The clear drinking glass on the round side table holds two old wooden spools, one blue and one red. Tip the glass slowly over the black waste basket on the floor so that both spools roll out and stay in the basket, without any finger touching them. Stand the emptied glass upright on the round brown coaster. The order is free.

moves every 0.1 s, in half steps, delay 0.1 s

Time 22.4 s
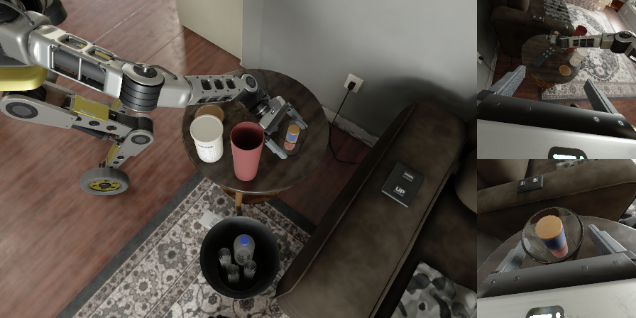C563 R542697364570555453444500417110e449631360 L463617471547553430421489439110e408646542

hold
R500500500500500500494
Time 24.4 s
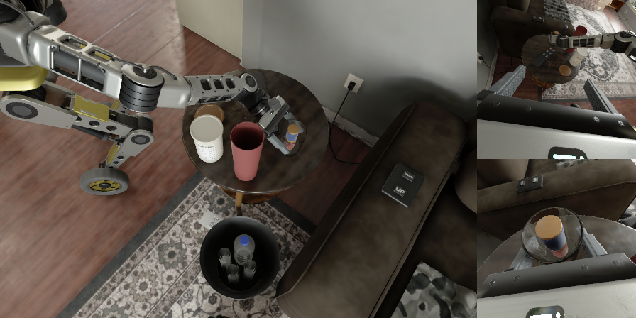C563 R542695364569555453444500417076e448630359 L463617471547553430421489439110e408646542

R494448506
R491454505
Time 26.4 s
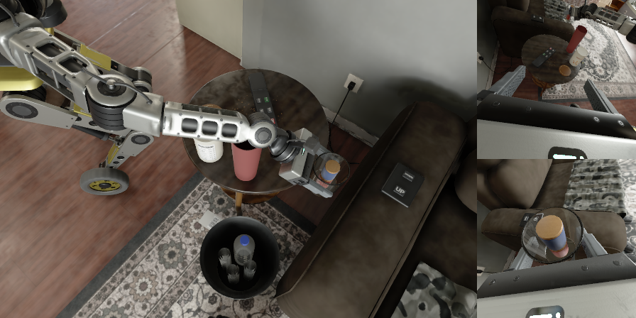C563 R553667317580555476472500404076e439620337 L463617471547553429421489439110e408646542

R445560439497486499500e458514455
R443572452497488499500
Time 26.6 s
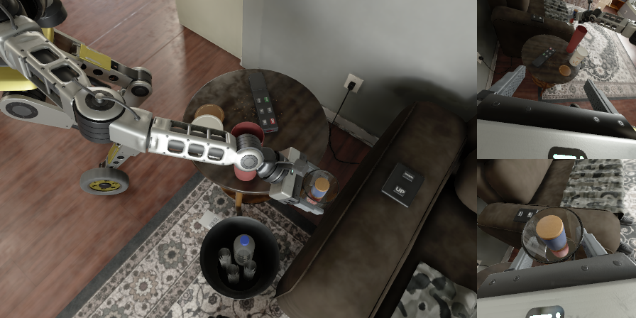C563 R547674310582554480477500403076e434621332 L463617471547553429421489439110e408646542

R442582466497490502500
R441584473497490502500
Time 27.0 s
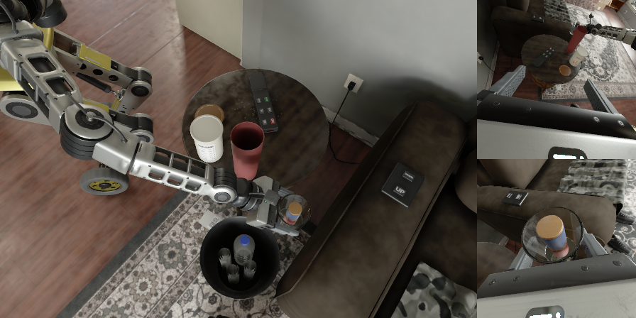C563 R534692304582555485484497401076e427627327 L463617471547553429421489439110e407646542

R454560487498498501500
R465540490497498499500
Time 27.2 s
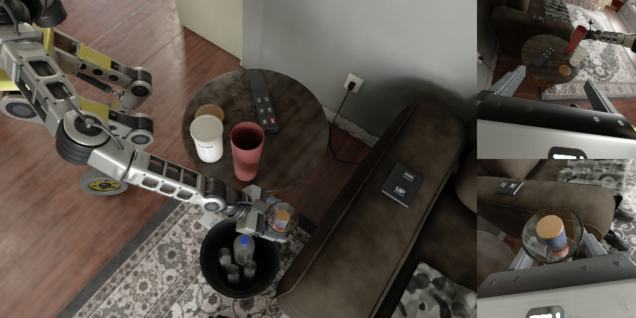C563 R529699303582555485485497401076e425630326 L463617471547553429421489439110e407646542

R482518496e495502496
R493504499
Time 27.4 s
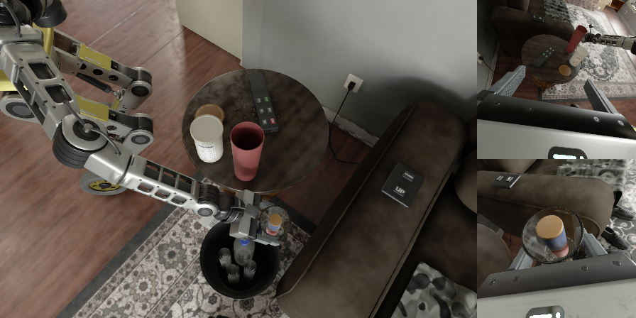C563 R527702302583555486486496401076e424631326 L463617471547553430421489439110e408646542

R500496500
hold
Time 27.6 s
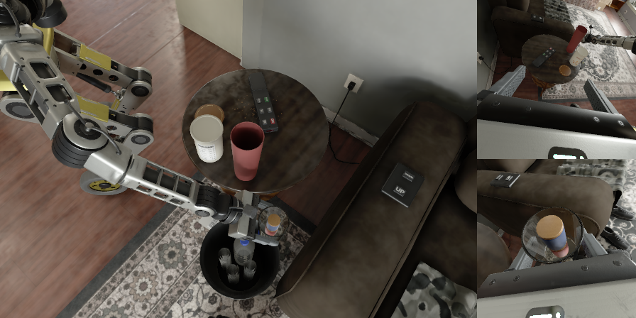C563 R527702302583554485485496401076e424630326 L463617471547553430421489439110e408646542

hold
hold
R500502500 L500506500
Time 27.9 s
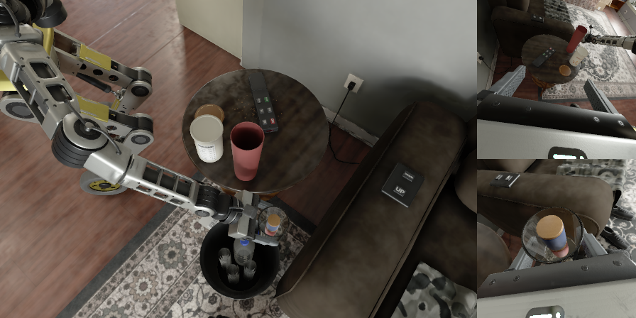C563 R527702302583554485485496401076e424630326 L463617471547553430421489439110e408646542

R500512500e500516500 L500514500e500514500
R500524500e499528498 L498524501e500526500
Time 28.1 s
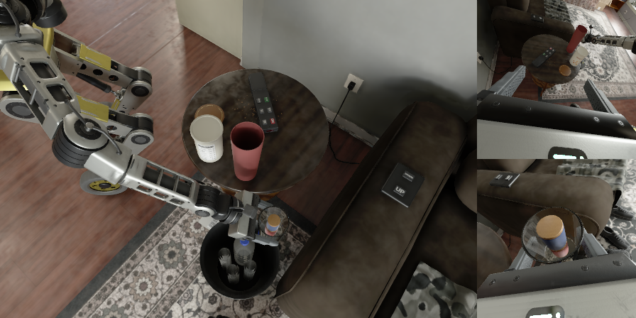C563 R527703302583554485485496401076e424631326 L463619471547553429421489439110e407647542

R500534500e499536498 L498534501e502536499
R502538499e500540500 L500542500e498542501
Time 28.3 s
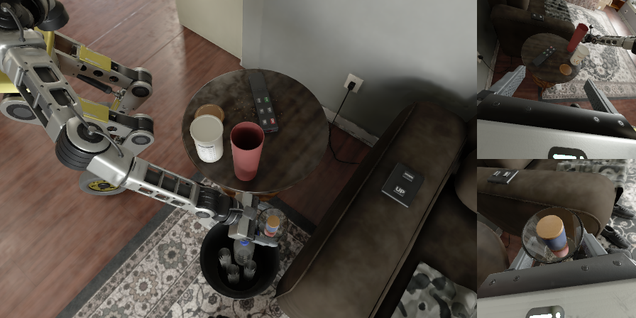C563 R526707302583555485485496401076e424635326 L463622471547553430421489439110e407651542

R502548499e502548503 L500550500e496548500
R502550499e502550503 L500552500e494548501
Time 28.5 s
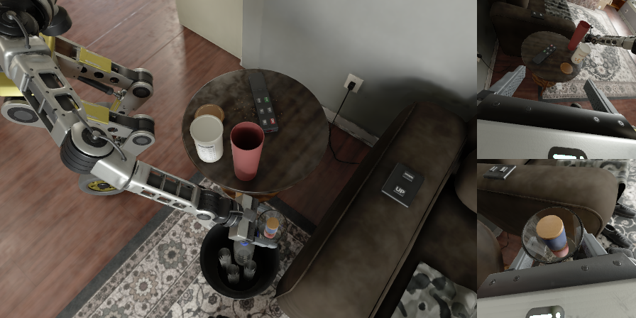C563 R527712302583555485485496401076e425640326 L463628471547553430421489439110e407656542

R500546500e501546502 L500548500e496548500
R499542498e500542500 L498544501e497544499
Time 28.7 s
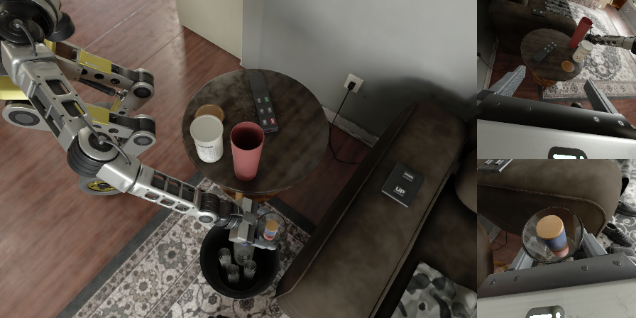C563 R527718303583554485485496401076e425646327 L463633471547553430421489439110e406661542

R499538498e499538498 L498540501e500540500
R499538498e498540497 L500540500e501540502
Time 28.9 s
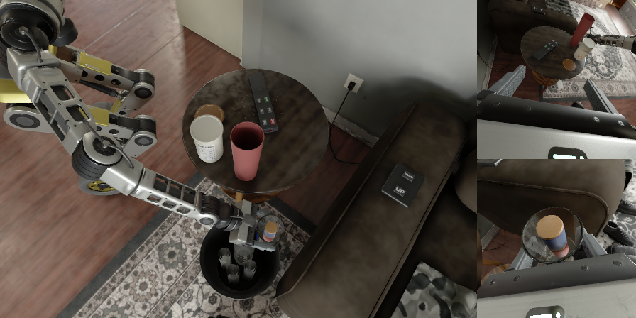C563 R527723302583555485485496401076e425650327 L463638471547553430421489439110e406666542

R501538497e498542497 L501542502e502542499
R500542500e499544498 L500544500e502544499
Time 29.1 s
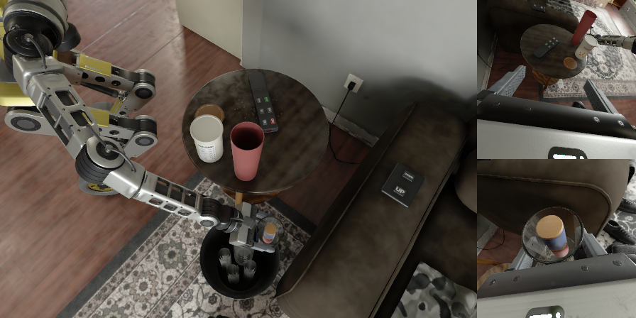C563 R527727302583555485485496401076e425655327 L463643471547553430421489439110e406670542

R500540500e499544498 L500544500e500544500
R500540500e500542500 L500542500e500544500
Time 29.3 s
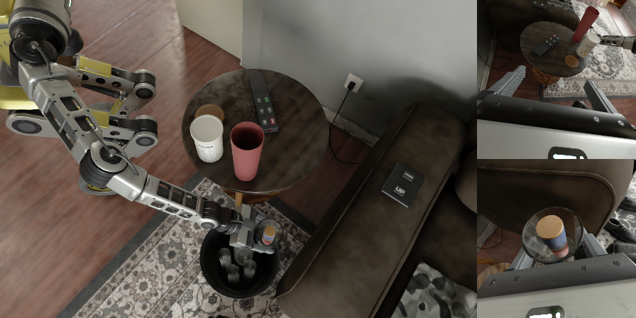C563 R527732302583554485485496401076e425660327 L463647471547553429421489439110e407675542

R499542498e500542500 L498542501e500544500
R500542500e500544500 L498544501e500544500
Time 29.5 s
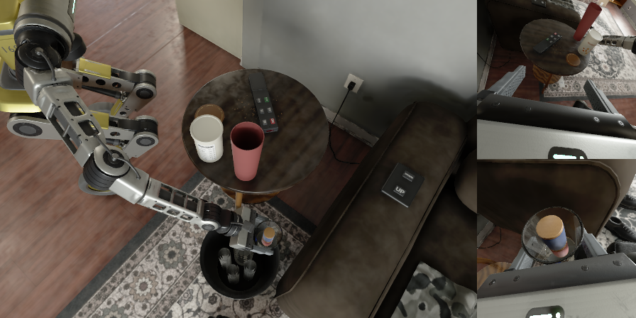C563 R526737302583555485485496401076e425664327 L463652471547553429421489439110e406680542

R502538499e499542498 L500542500e500542500
R500540500e500542500 L500542500e500542500
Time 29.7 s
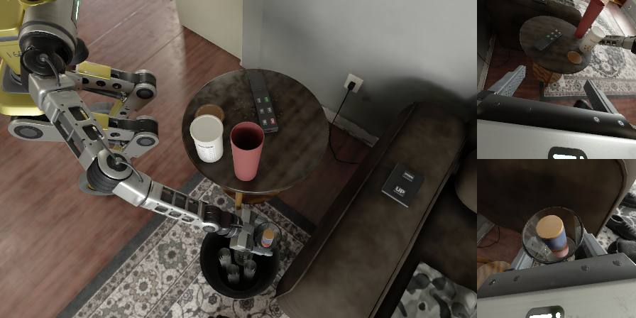C563 R527741302583555485485496401076e425669327 L463657471547553429421489439110e406685542

R500538500e499540498 L500540500e500540500
R500538500e499540498 L500540500e500540500
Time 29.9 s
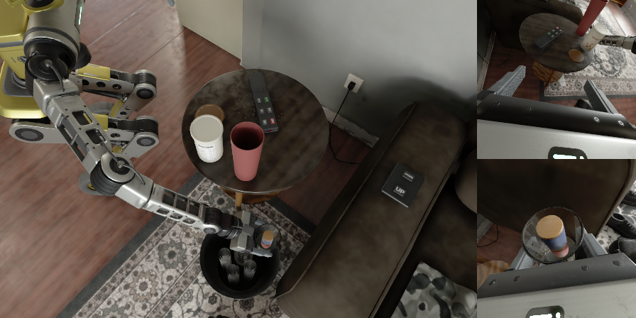C563 R527746302583554485485496401076e425674327 L463661471547553430421489439110e406689542

R499538498e499540498 L500540500e500540500
R499538498e499540498 L498540501e500542500
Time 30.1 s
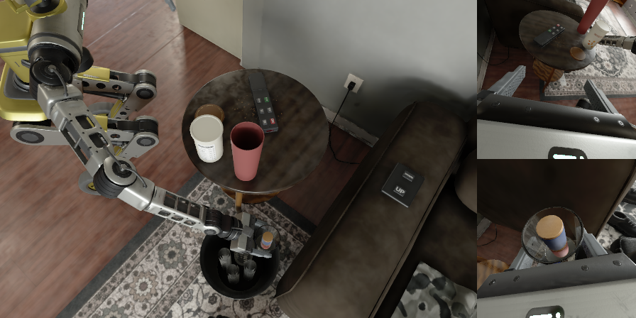C563 R527750302583554485485496401076e425678327 L463666471547553429421489439110e406693542

R499536498e499538498 L498538501e502540499
R500530500e498534497 L500532500e506536499
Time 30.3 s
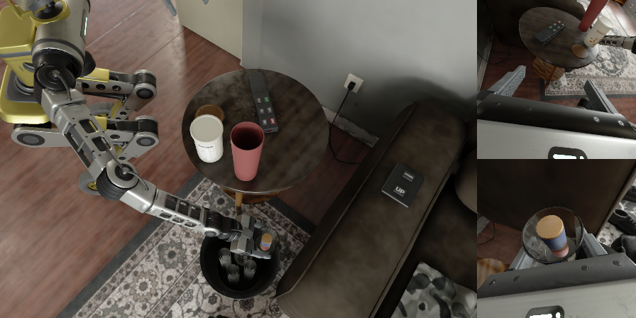C563 R526754302583554485485496401076e425682327 L463670471547553430421489439110e407698542

R500522500e497526495 L500522500e507526501
Re500516496 L500512500e506516499
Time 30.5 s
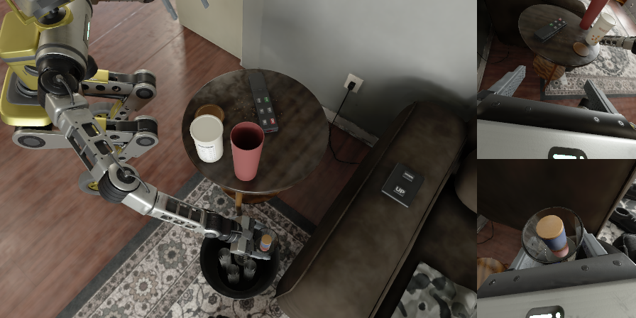C563 R526757302582555485485496401076e424685326 L463672471547553429421489439110e407701542

R502500499 Le502504499
hold
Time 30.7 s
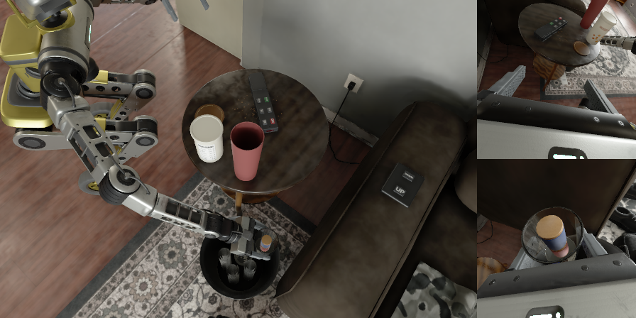C563 R527757302583554485485496401076e424686326 L463673471547553429421489439110e408701541

hold
R500498500
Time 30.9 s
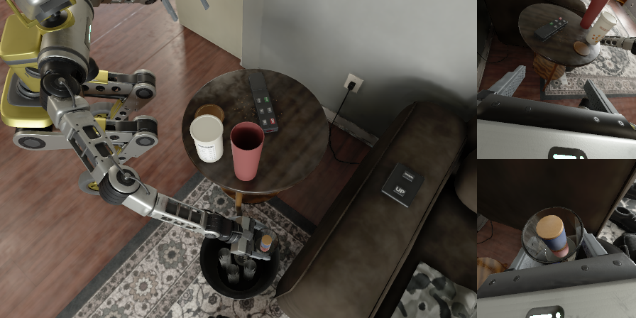C563 R527757302583555485485496401076e424686326 L463673471547553429421489439110e408701542

hold
R499498498494496501500
R498498497485490502500
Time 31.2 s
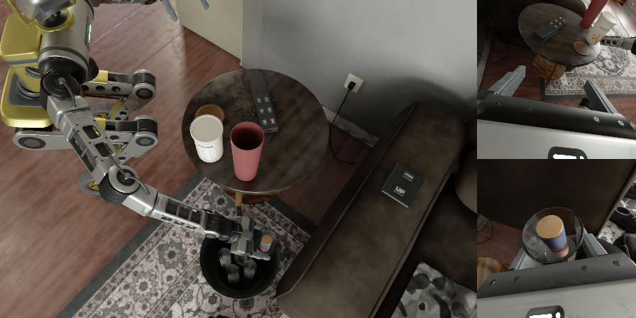C563 R527758302583555485486495401076e424686326 L463673471547553429421489439110e408701542

R497500495477486504500
R496502493471484505500e505492502
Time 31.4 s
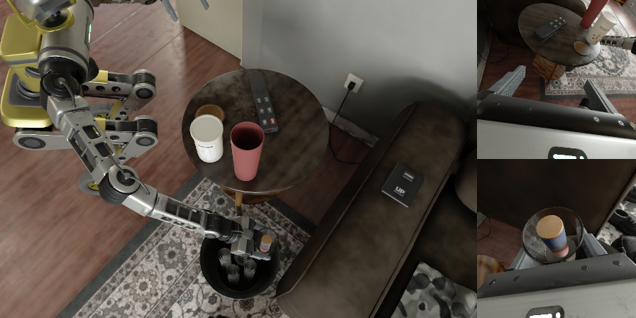C563 R526758302583554485490488401076e424686326 L463673471547553430421489439110e408701542

R496502493468482504500e508490502
R496500493468482504500
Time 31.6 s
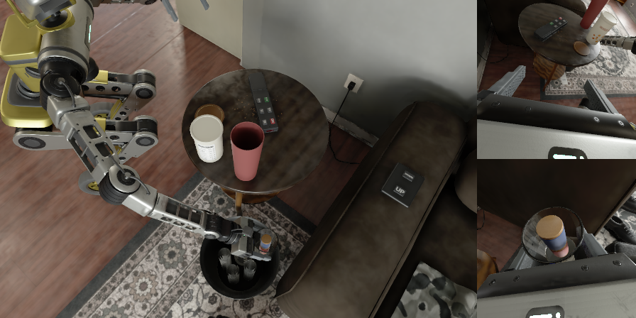C563 R526758301582555484497477403076e425685326 L463673471547553430421489439110e408702542

R496500493469482506500
R499500494469482506500
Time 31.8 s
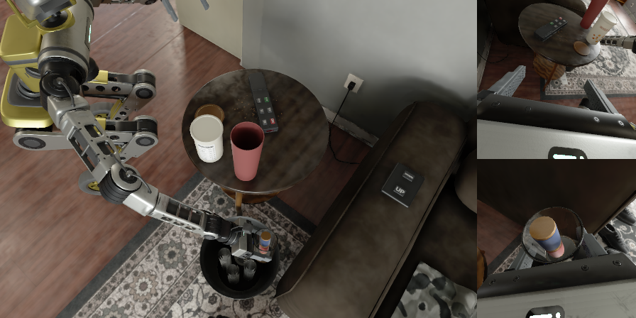C563 R525758300582554484504466406076e425684326 L463673471547553430421489439110e408702542

R499500494469482506500
R499500494468482504500
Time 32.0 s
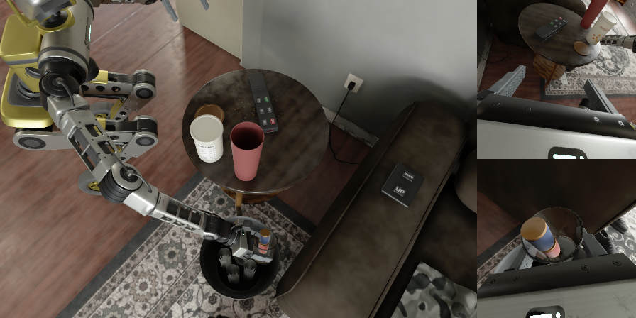C563 R525759300582555483511455411076e426684327 L463673471547553430421489439110e408702542

R501500493468482504500e501508502
R501502493469482506500
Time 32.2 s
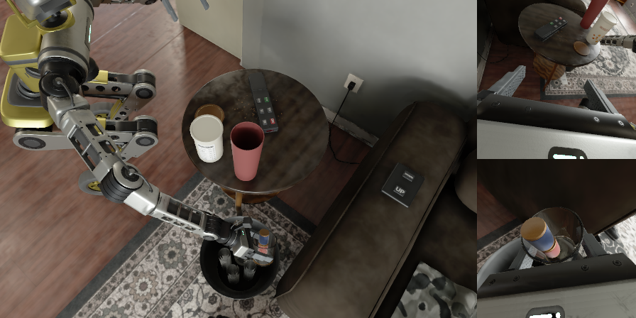C563 R525759299582554482518445418076e426685327 L463673471547553430421489439110e408702542

R499502494469482506500
R501498493468482504500
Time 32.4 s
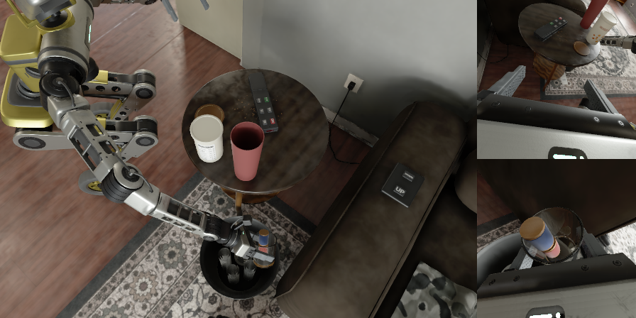C563 R525759298582554482525437427076e426685327 L463673471547553429421489439110e408702542

R502498495468482504500e500508500
R502500495468482504500
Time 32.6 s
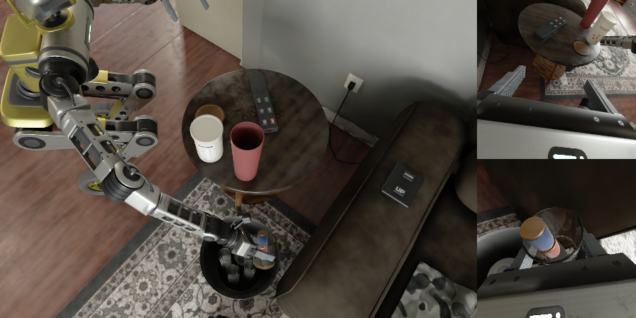C563 R525759298582553481531429437076e426686327 L463673471547553429421489439110e408702542

R502502495468482504500
R504500495468482504500
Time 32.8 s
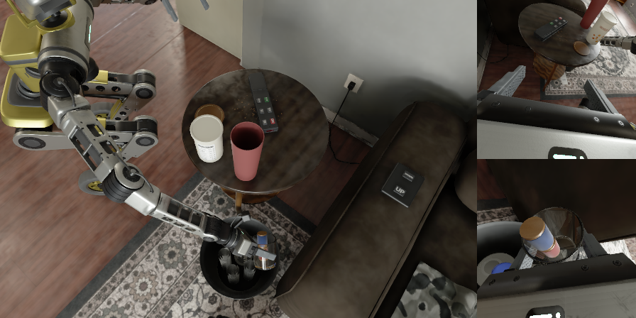C563 R525760297583552480536423448076e427686328 L463673471547553430421489439110e408702542

R504498495468484504500
R502498496468484504500
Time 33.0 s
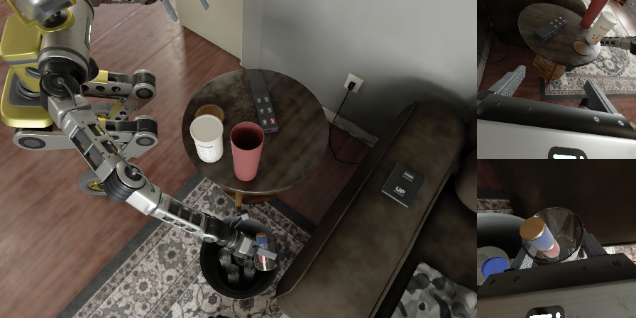C563 R526760297583552480541418460076e427687329 L463673471547553430421489439110e408702542

R504498495469484502500
R505498497469484502500
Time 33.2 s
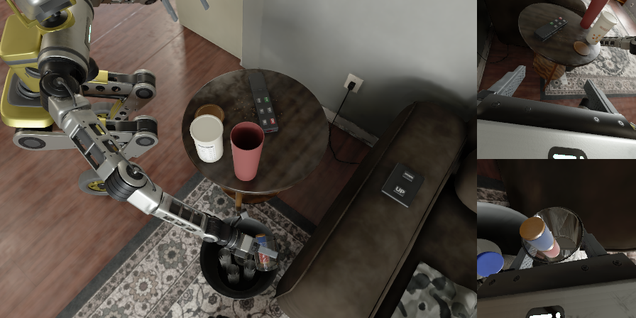C563 R526760297584550479544415472076e428687329 L463673471547553430421489439110e408702542

R503500498470486503500
R503498498471488502500
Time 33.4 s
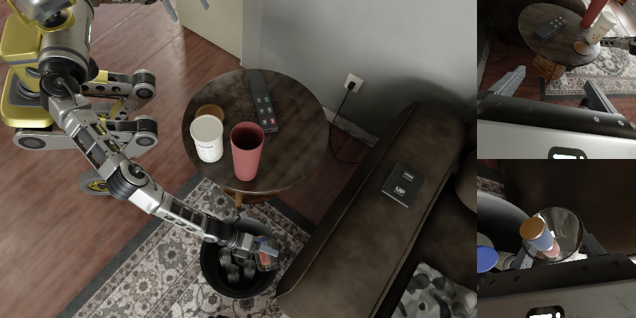C563 R527760296584549478546413485076e429688330 L463673471547553430421489439110e408702542

R505498497473488501500
R505498497473488501500
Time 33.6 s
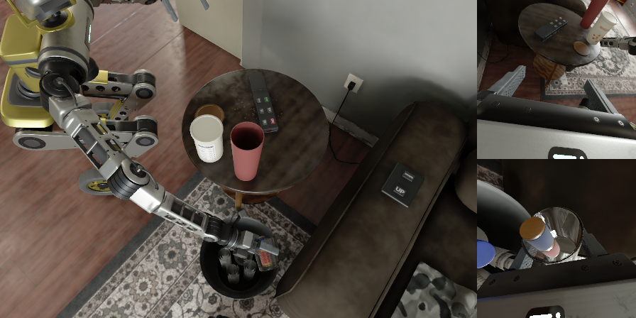C563 R527760296585547477548412496076e429688331 L463673471547553430421489439110e408702542

R503498501476488502500
R502498499476490502500
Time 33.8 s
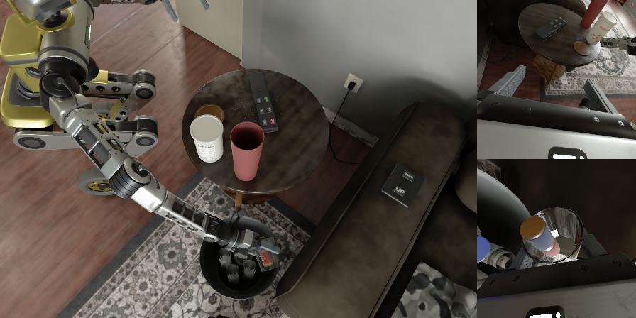C563 R528760296586546476548413506076e430689331 L463673471547553430421489439110e408702542

R503498498477490499500
R504498500477492499500
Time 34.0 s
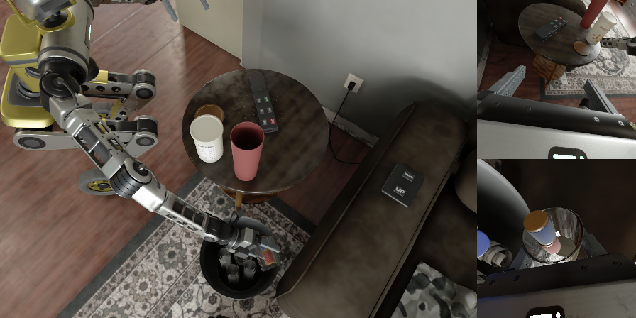C563 R528760296586544476549414516076e430689332 L463673471547553430421489439110e408702542

R503498501478492501500
R503496501479492500500
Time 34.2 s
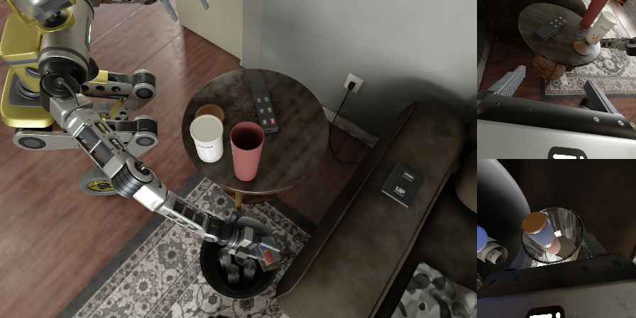C563 R528760296587542475548416525076e430690333 L463673471547553430421489439110e408702542

R503498501479492500500
R503498501479492500500
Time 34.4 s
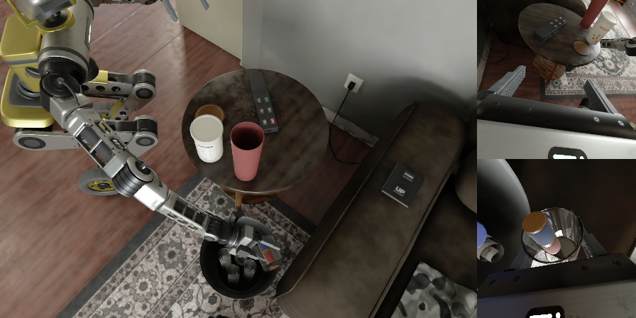C563 R529760296588541474547418532076e431690333 L463673471547553430421489439110e408702542

R503496501479494500500
R501496502478494498500
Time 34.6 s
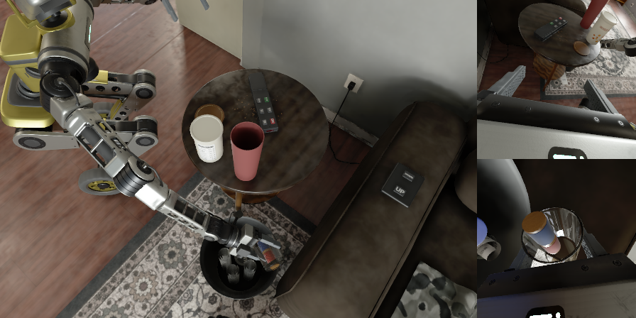C563 R529760296588539474547421540076e431691334 L463673471547553430421489439110e408702542

R502498503478492498500
R502498503479494500500
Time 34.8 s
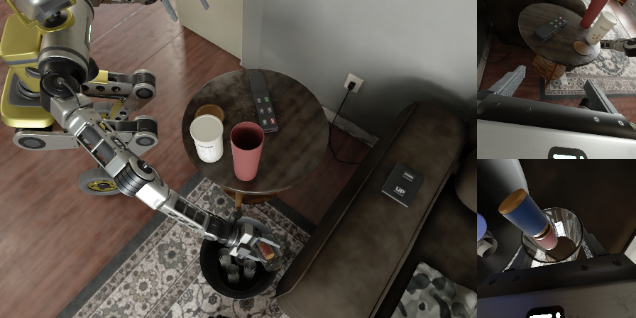C563 R529760297589537473546425547076e431692334 L463673471547553430421489439110e408702542

R502496503479494500500
R501496502478494498500e497514502
